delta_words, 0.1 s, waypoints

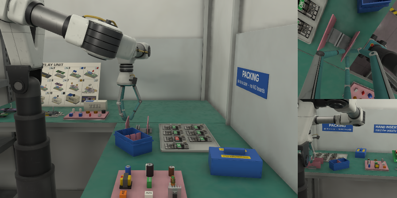R -98 305 1088, 0 100 -5, -100 0 2, 20, tips 0 -16 200, 15 8 200, -15 8 200. Camera 1162, 0 20 98, 100 0 0

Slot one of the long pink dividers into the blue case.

R down 5 tipnear 1 close 15t500508500i493496500m507496500
